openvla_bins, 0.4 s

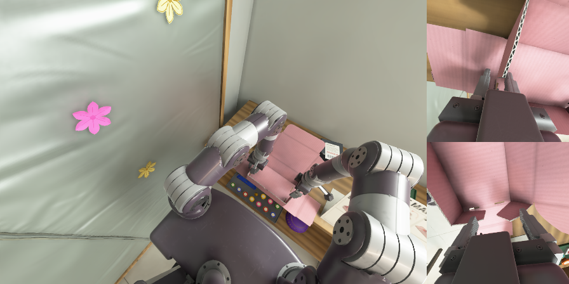R 421 226 793, 7 48 87, 67 -68 32, 94. L 233 152 924, 0 56 83, 77 53 -35, 35. Base. Head 39 56. Camera 1632, 0 -55 -83

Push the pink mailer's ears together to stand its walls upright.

123 131 127 127 127 129 241 128 128 133 128 132 134 109 128 128 128 128 128
